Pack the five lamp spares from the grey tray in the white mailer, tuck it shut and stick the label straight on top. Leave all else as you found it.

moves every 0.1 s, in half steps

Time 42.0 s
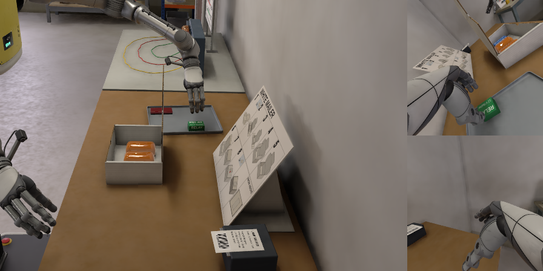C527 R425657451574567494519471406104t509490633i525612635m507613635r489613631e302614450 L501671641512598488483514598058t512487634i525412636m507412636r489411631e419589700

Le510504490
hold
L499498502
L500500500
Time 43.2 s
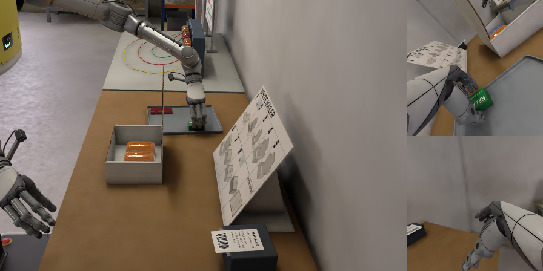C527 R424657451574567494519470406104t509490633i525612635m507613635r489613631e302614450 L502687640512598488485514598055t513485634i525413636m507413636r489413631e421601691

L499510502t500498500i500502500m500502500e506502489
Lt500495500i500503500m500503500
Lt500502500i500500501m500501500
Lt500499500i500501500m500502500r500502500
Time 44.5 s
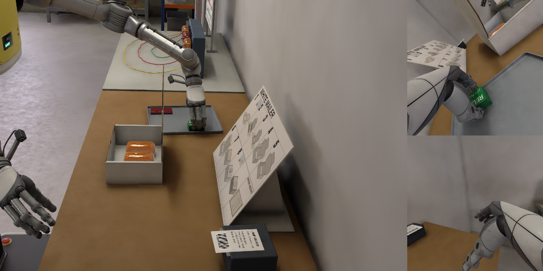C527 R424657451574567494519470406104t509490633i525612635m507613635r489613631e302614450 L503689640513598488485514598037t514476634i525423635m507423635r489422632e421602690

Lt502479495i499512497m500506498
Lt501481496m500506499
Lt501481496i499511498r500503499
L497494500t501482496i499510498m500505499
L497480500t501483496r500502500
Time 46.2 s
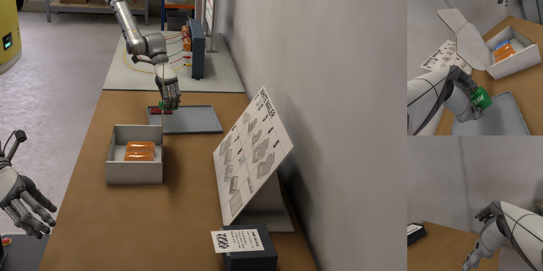C527 R425657451574567494519471406104t509490633i525612635m507613635r489613631e302614450 L476667639515599492458513590038t514477634i525424636m507423635r489423632e404574716

L423488492498474499500t501487497e402590547
L422488484498470499500t501485497e406594532
L422490471500466500500t501483496i499509498m500504499r500503499e415598516
L431490456501462498500t501482496e438602496
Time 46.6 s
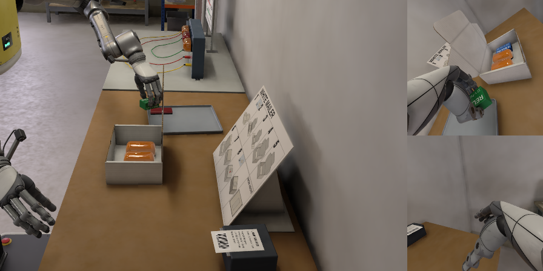C527 R424656451574566494519470406104t509490633i525612635m507613635r489613631e302614450 L457664634516599496437513577037t514477634i524424635m506423635r489423631e385593723

L444492441501462498500t501482496
L462496424501462498500t501482496i500510498
L478496413500462500500t501482496m500505499
L492498404500464500500t501482496
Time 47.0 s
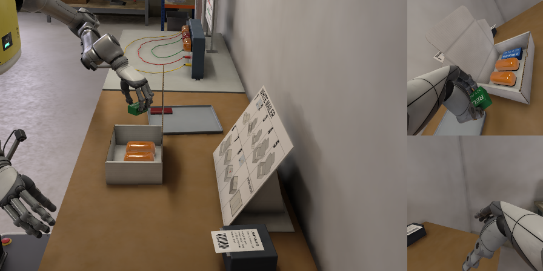C527 R424657451574567494519470406104t509490633i525612635m507613635r489613631e302614450 L450664619517599500420514559037t514477634i525424635m506423635r489423631e383616714

L501500396501464498500t501482496i499509498e557604380
L507502390503466500500t500483497m500504499r500502500e564592365
L510502390503466500500t500483497e559580354
L510502390502466501500t500483497e551566348
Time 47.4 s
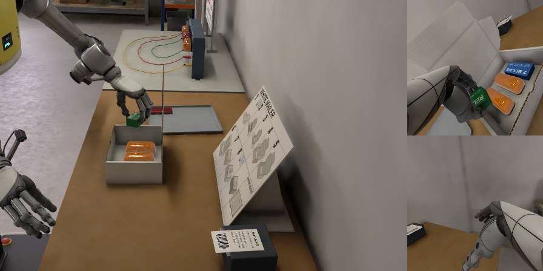C527 R424657451574567494519470406104t509490633i525612635m507613635r489613631e302614450 L452664594517599504407514534037t514477634i525424635m506423635r489423632e395636687

L510502390502466501500t500484497r500503499e545552346
L510502390503466500500t500484497i499508499e538538343
L509502392503466500500t500485497e537518350
L510502393500468500500t500485497m500503499r500502500e534504355
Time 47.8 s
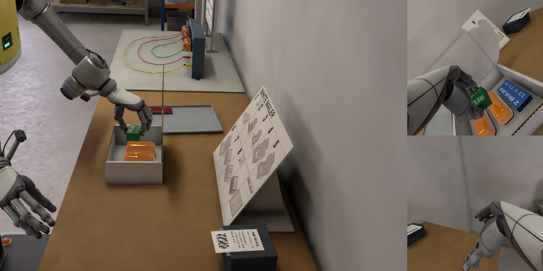C527 R424657451574567494519470406104t509490633i525612635m507613635r489613631e302614450 L455665570515599509401514510037t514477634i525424636m506423635r489423631e404644655

L510500397500470500500t500486497i500507498e522498361
L506500419500476500500t500487497e510494387
L502498447500482500500t500487498
L501498476t500486497i499507499
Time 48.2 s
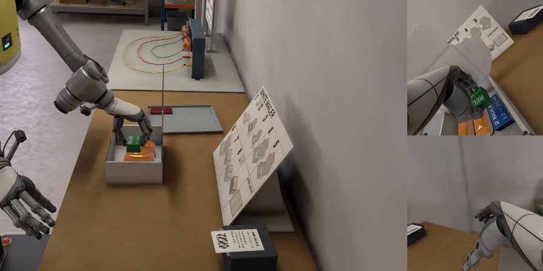C527 R424657451574567494519471406104t509490633i525612635m507613635r489613631e302614450 L456665554513599511401513493038t514478634i525424635m506423635r489423632e407643631

Lt500484497
Lt500484497
Lt500485497i499508498
L497500500t500486497r500503499
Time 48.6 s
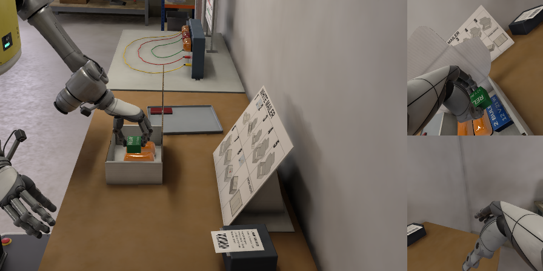C527 R424657451574566494519470406104t509490633i525612635m507613635r489613631e302614450 L456665554513599511401514493038t514477634i525424635m506423635r489423632e407643630

L497516500t500486497
L499534502t500486497i500507499
L499554502t500485497r500502499
L499568502t500484497i500508499m500504499
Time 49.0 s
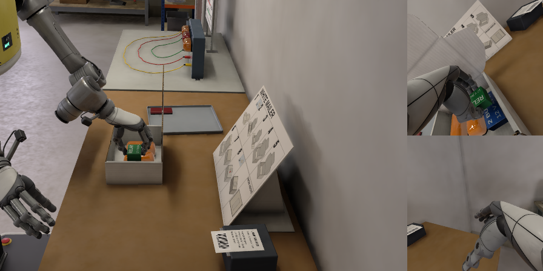C527 R424657451574567494519470406104t509490633i525612635m507613635r489613631e302614450 L456674554513599511401513493038t514477634i525424636m506423635r489423631e404645631

L498558503t500485497e489508504
L498538503t500488498i499506499m500503500r500501500
L496518502t500495500i500502500m500501500
L499504502500498500500t500501500i500499500m500499500r500499500
